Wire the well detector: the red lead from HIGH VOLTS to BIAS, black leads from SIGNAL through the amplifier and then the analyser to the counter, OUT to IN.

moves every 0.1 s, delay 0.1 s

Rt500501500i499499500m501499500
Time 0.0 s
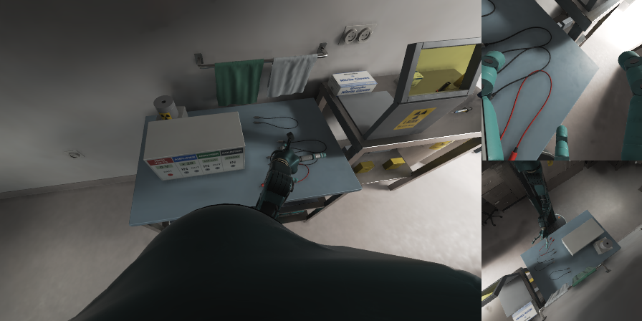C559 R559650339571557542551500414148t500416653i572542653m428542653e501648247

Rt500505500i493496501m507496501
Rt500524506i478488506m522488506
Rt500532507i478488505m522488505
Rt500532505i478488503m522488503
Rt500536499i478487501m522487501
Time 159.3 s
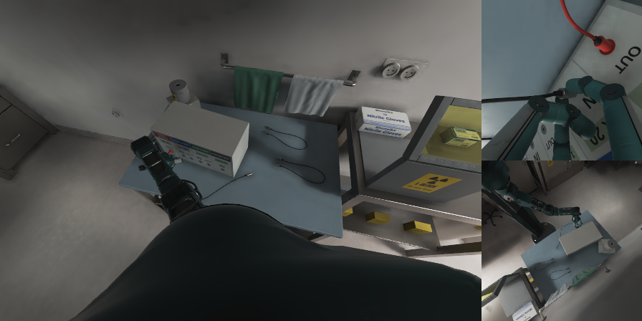C559 R425688357522581555530441575022t500529605i513508650m489507649e461624288

R503509506
R502506505
R501503503499500500500
R500501502
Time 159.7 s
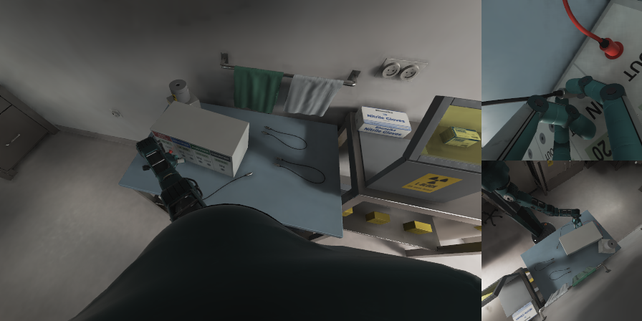C559 R426691359521581555530441575022t500529604i513508650m489507649e460622290

hold
R500500500
hold
hold
R501500500
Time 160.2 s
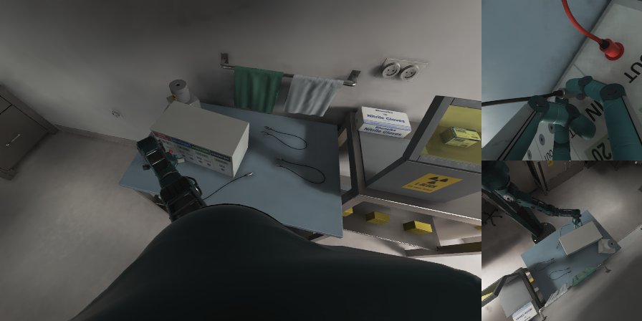C559 R426691359521581554530442575022t500529605i513508650m489507649e460622291

R501500502
R501500503501501500500
R501500503
R501500503
R502499504
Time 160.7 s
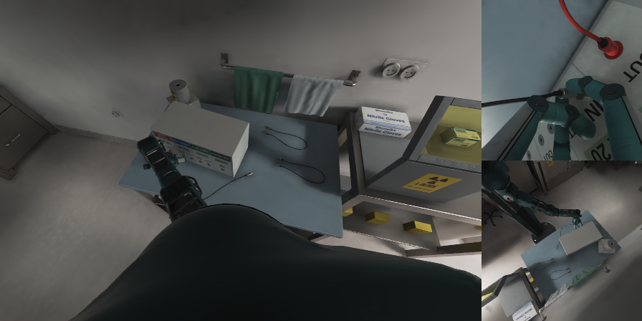C559 R426691360522581555530441575022t500529604i513508650m489507649e460621292

R502499504
R501499503
R500500503
hold
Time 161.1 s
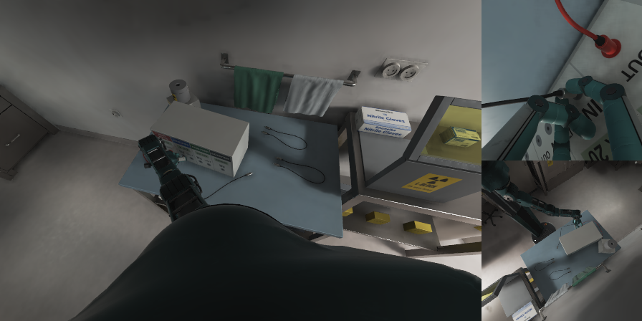C559 R427691361522581555530441575021t500529605i513508650m489506648e460620293

R501501502
R502501502
R502500502
R502499502
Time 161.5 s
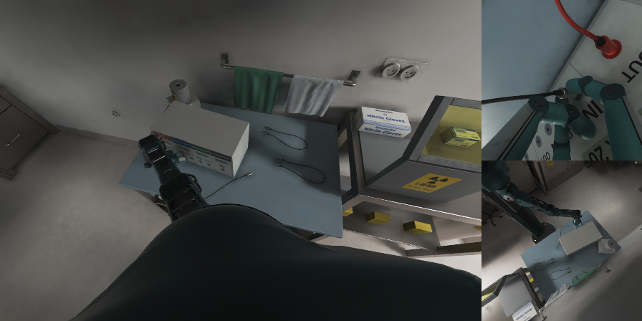C559 R427691362522581555530441575021t500529604i513508650m489506648e460620293

R502500503
R502500504
hold
hold
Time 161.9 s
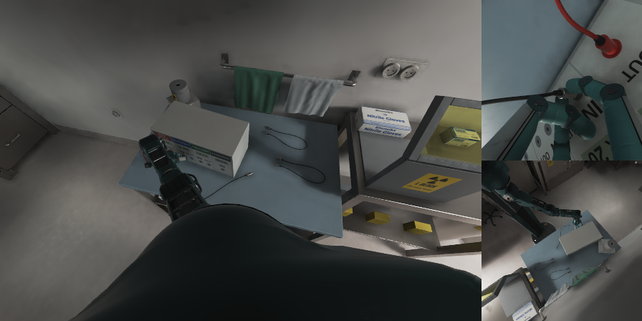C559 R427691362522581555530441575021t500529605i513508650m489506648e460620293

R502499504
hold
R502500505
R502501505
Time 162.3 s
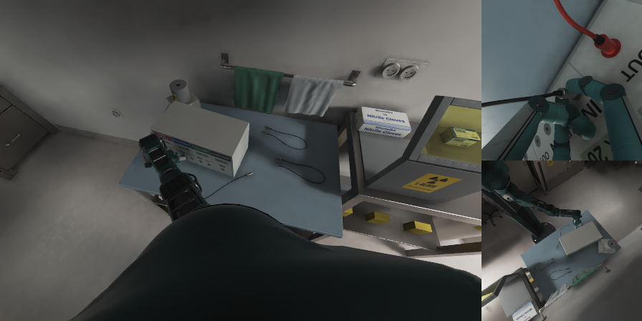C559 R427691362522581555530441575021t500529605i513508650m489506648e460619294

hold
R502499505
hold
hold
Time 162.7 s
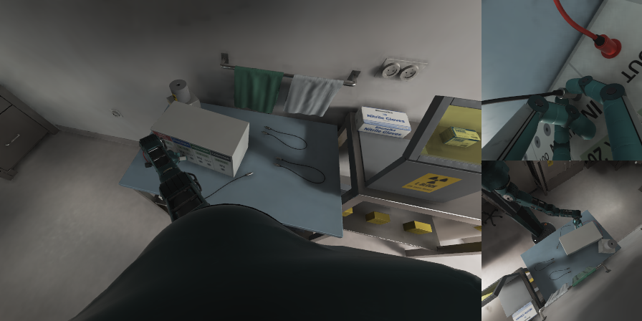C559 R427691363522581555530441575021t500529604i513508650m489506648e460619294

hold
hold
R503500505
R504500506
hold
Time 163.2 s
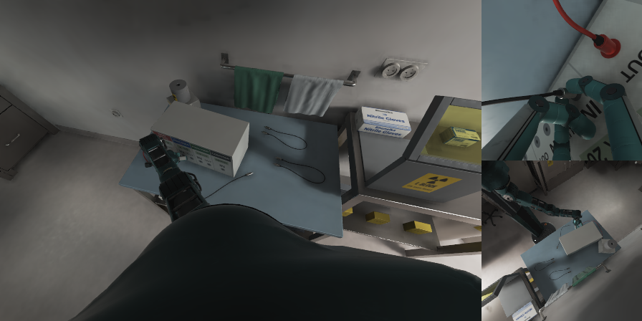C559 R427691363522581555530441575021t500529605i513508650m489506648e460619294

hold
R504500507
R504500509
hold
